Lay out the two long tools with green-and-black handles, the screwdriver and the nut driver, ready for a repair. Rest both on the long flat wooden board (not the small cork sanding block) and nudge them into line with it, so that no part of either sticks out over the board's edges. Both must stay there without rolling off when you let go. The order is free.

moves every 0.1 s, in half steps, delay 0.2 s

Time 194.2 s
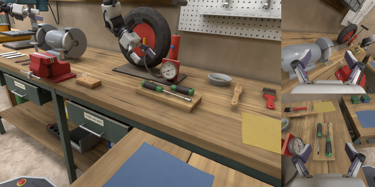C526 R510549428566557451440500420096e457446426 L355520533594520526532461414096e278437499

hold
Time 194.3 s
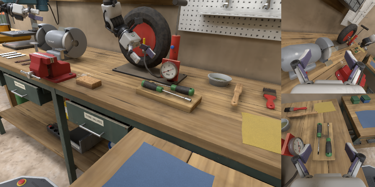C526 R510549428566557451440500420096e457446426 L355520533594520526532461414096e278437499

done
